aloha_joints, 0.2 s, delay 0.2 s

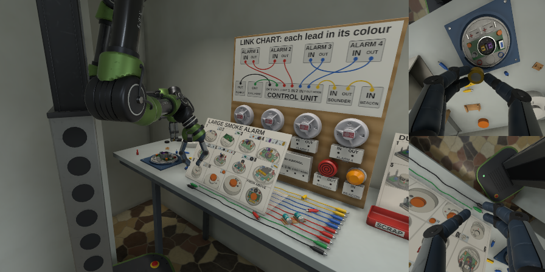R joints -48 -28 115 -39 -82 -99, 267 -114 137, -4 -3 -100, -87 50 2, 21, tips 0 -20 145, 12 18 147, -12 18 146. L joints -9 -23 112 -38 -91 -88, 311 245 136, -1 -4 -100, 13 99 -4, 23, tips 0 21 145, 12 -20 147, -12 -19 147. Torso joints 823. Base. Camera -72 -860 474, 44 85 -27, 89 -46 1
[-0.165, -0.408, 1.962, -0.657, -1.585, -1.532, 0.18, 0.000, 0.021, 0.145, 0.012, -0.020, 0.147, -0.012, -0.019, 0.147, -0.837, -0.481, 2.004, -0.679, -1.434, -1.734, 0.16, 0.000, -0.020, 0.145, 0.012, 0.018, 0.147, -0.012, 0.018, 0.146, 0.823, 0.000, 0.000, 0.000]

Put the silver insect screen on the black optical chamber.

[0.016, -0.313, 1.654, -0.659, -1.491, -1.312, 0.06, 0.000, 0.017, 0.144, 0.012, -0.017, 0.146, -0.012, -0.016, 0.145, -0.837, -0.481, 2.004, -0.679, -1.434, -1.734, 0.16, 0.000, -0.020, 0.146, 0.012, 0.018, 0.147, -0.012, 0.018, 0.147, 0.823, 0.000, 0.000, 0.000]
